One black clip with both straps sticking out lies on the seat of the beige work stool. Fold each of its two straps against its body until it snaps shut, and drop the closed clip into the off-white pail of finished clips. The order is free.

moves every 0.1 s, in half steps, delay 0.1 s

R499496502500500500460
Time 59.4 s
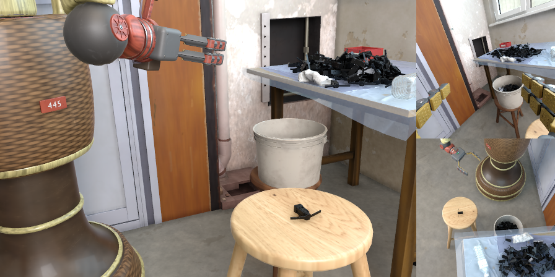C519 R491517438542515589588518455132e440408402

R506504499498502506500
R517516498495504516500
R528528497492508527500
R535536495488512531500
R539540493485514534500
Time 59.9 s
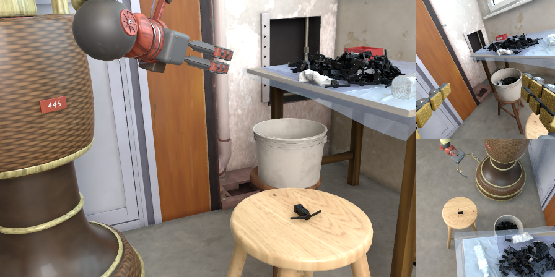C519 R495521437543523587583528452128e442407404

R539540493485516534500
R539538493485518534500
R536538493487520533500
R535538492487522533500
R535538492485524532500
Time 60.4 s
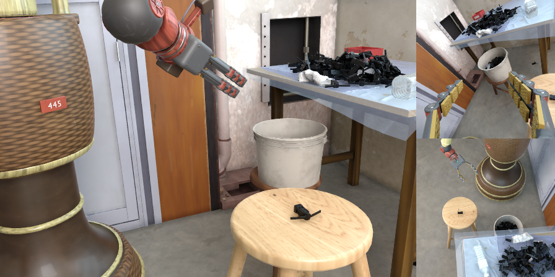C519 R506533435545548576561545435092e448403410

R537538492486524530500
R536538493486526527500
R535540492486528527500
R533536491484528526500
R533536491486528524500
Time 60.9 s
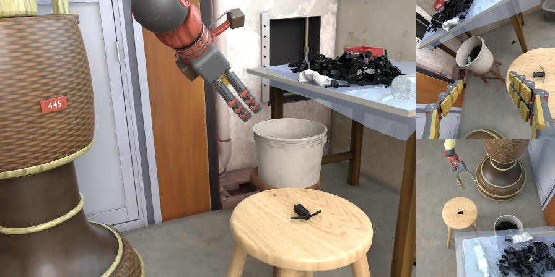C519 R516544433546567559532549419092e453401418

R533536491484530523500
R532538492485532522500
R532536492485532519500
R532538492485534519500
R530538491485534519500
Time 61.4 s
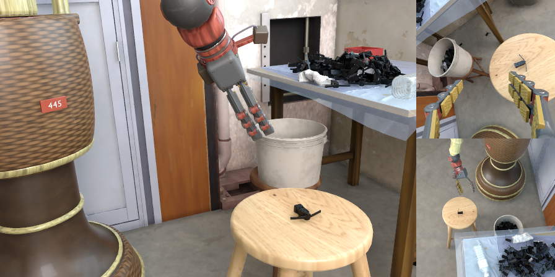C519 R525554431545581537499542409092e460401427

R530538491486534517500
R530536491486536514500
R530536491486536514500
R527538491486536514500
R527538491484536513500
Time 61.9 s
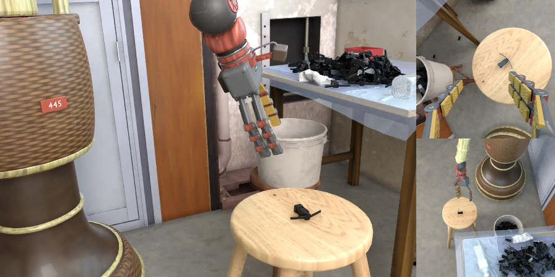C519 R532564429541590517469531410092e466404434

R526538493484536513500
R526538493486536512500
R525538492486536512500
R523538490485536509500
R522538492485536509500
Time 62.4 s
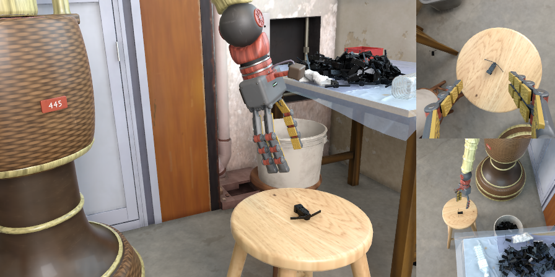C519 R540574427532595494440515422092e475412444

R520538491484538507500
R519540489484538507500
R516542490482536506500
R513542490482536506500
R511538493483532505500
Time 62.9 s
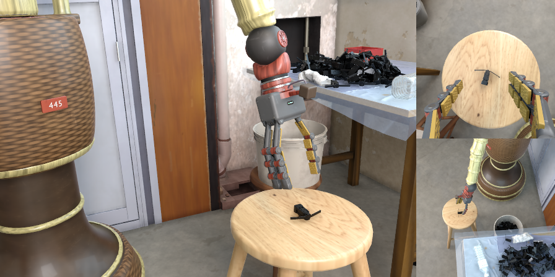C519 R545585424519594473417501444092e484425453

R506534492486528504500
R502522494490520502500
R498508496494510501500
hold
hold
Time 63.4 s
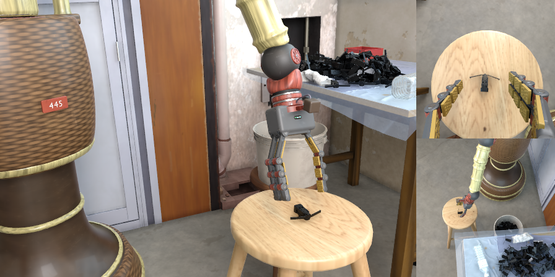C519 R546592423510592462408494461092e488437458

hold
hold
hold
R497494500
hold
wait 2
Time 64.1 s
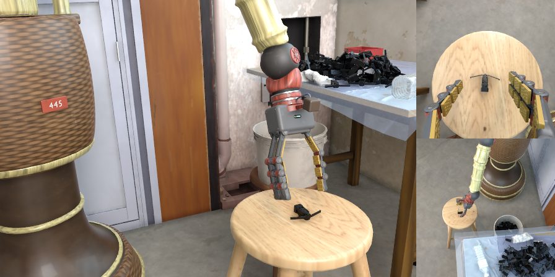C519 R546592423511592462408494460092e488436458

R500516490500502500500
R504534483500504500500
R503542480
R505532484498502499460
R503520490500500497460
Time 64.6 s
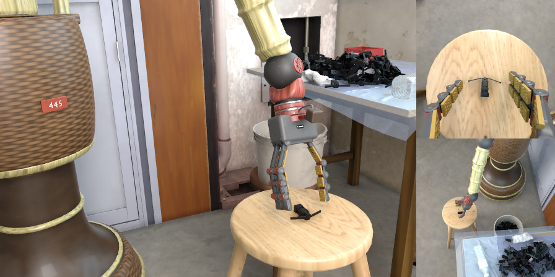C519 R547598420510592462408494462092e489443456

R499512494500500497460
R498502496
hold
R497496500500500500460
R497494500500500500460
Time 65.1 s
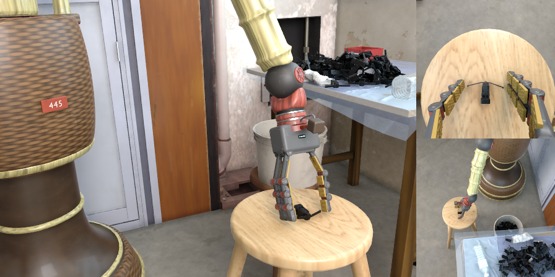C519 R548601419511592462408495462082e489447455

R497492500500500500460
R497492500500500500490
R497494500500500500490
R497496500500500500490
R497498500500500500490
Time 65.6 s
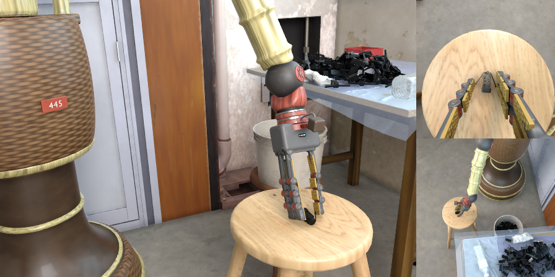C519 R548601419510592462408495462041e489446456

R497496500500500500490
R497496500500500500490
R497496500500500500490
R498496499500500500490
R500496500500500500490
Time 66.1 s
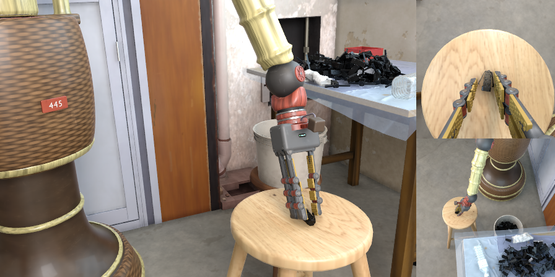C519 R548601419510592462408494462031e489446456

R497496500500500500490
R497496500498500499490
R497496500500500497490
R497496500501500498490
R498498499500500500490
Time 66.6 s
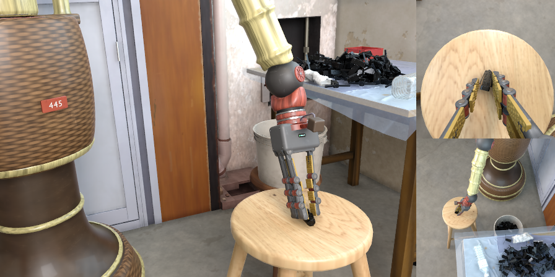C519 R548601419510592461408494462024e489446456

R498498499500500500500
hold
hold
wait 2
R496474502500498500500
R497450507500492500500
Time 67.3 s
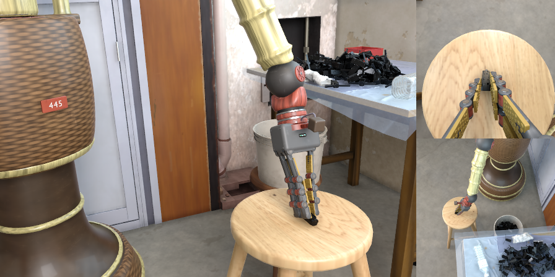C519 R548601419510592462408495462018e489446456

R500418523499484502500
R499406543498476503500
R499408566498472503500
R498424583499470502500
R499442594502470501500
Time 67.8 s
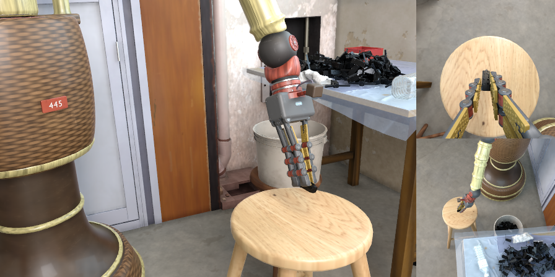C519 R548581429516591463416493446018e486425463

R500454602503470500500
R499466610504470498500
R500474612504470498500
R498480614507468498500
R500486612508468496500
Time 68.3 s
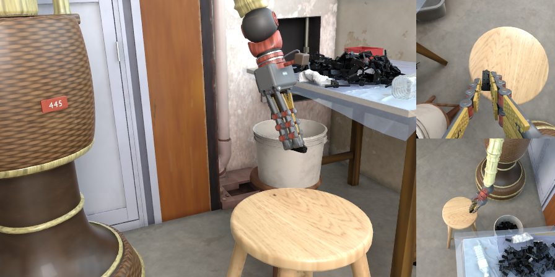C519 R549573453525592469431494428018e483416475

R497492613509468495500
R500494612509468495500
R501498614508468493500
R501502614506468492500
R503508615506468492500
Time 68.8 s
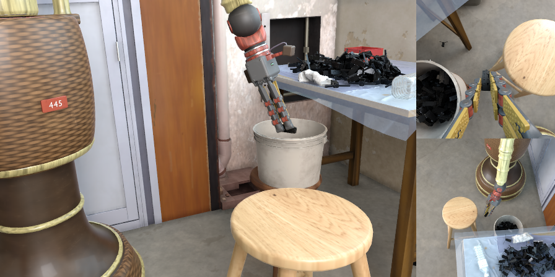C519 R549572484536592484456502410018e476415491

R505512612503470493500
R508522609502470494500
R512534604501470493500
R516552592499470494500
R520564577499472494500
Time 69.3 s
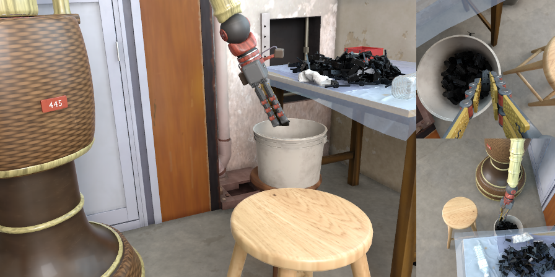C519 R551577509543590495478505402018e472422501

R520566552499478494500
R517556527501488496500
R511530509
R504508498501498498500
R500496497
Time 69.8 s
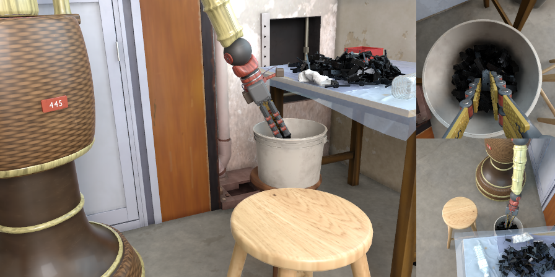C519 R556591522546589501494504400018e472439505

hold
hold
R498496499500500500518
hold
hold
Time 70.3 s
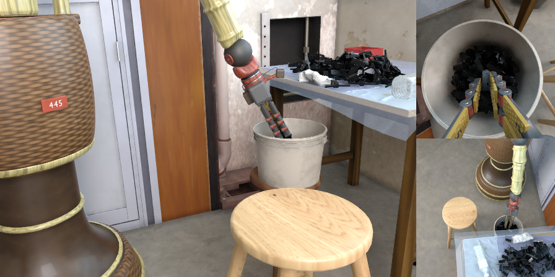C519 R556591521546589501494504400018e472440505

hold
hold
hold
hold
hold
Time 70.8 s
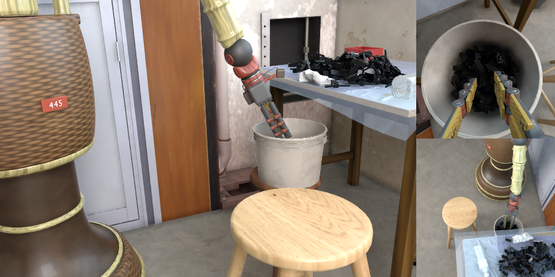C519 R556591521546589501494504400036e472440505

R490482500498500499524
R480454499
R467424499
R461404497
R458402497
R464410497
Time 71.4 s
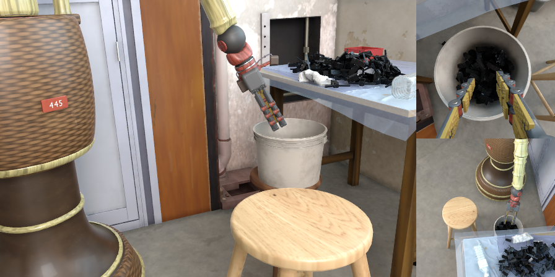C519 R550577521547588501495504400052e465423504

R471438497
R484468497
hold
hold
hold
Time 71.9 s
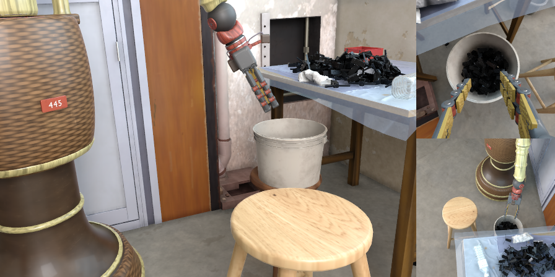C519 R546566521547588501494504400060e462415504

hold
hold
hold
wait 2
R496494499
hold
